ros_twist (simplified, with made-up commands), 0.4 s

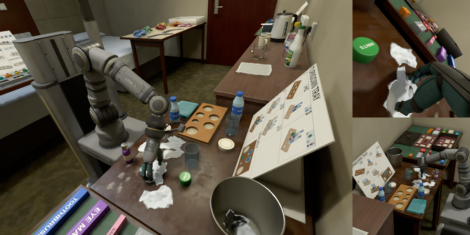R 418 -116 12, 0 0 -100, 9 -100 0, 52, tips 13 8 105, 18 72 105, 4 73 105. Base. Camera 687 -379 481, -44 69 -58, 86 50 -7

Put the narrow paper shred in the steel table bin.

twist: {linear: {x: 0.000, y: 0.000, z: 0.000}, angular: {x: 0.00, y: 0.00, z: 0.00}}
gripper: {position: 0.047}
thumb: {thumb_x: 0.000, thumb_y: 0.012, thumb_z: 0.000}
index: {index_x: 0.000, index_y: -0.013, index_z: 0.000}
middle: {middle_x: 0.000, middle_y: -0.013, middle_z: 0.000}
cmd_vel: {linear: {x: 0.000, y: 0.000}, angular: {z: 0.000}}
